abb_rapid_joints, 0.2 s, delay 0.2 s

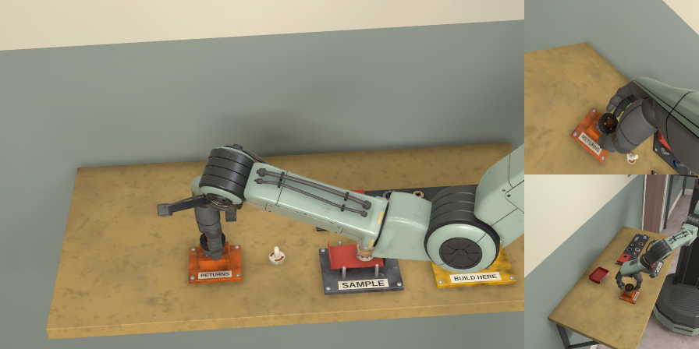R joints 24 31 73 -33 -86 62, 636 -362 64, 1 0 -100, 1 -100 0, 50, tips 19 22 149, 31 90 150, 8 90 150, -13 48 80. Torso joints 681. Camera 703 739 1094, -11 -77 -63, -98 18 -4
MoveAbsJ [24.2,31.3,72.6,-32.8,-86.4,62.2], vmax, fine, tool0;
g_MoveTo 49.8;
Set_thumb [19.4,21.5,148.9];
Set_index [31.1,90.4,149.6];
Set_middle [8.5,90.4,149.9];
Set_ring [-13.4,48.5,79.8];
Set_torso [681.3];

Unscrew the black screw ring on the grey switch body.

MoveAbsJ [22.2,42.9,51.4,-37.2,-97.6,93.0], vmax, fine, tool0;
g_MoveTo 50.0;
Set_thumb [19.2,21.5,148.9];
Set_index [31.0,91.0,149.5];
Set_middle [8.5,90.4,149.8];
Set_ring [-13.5,48.3,79.2];
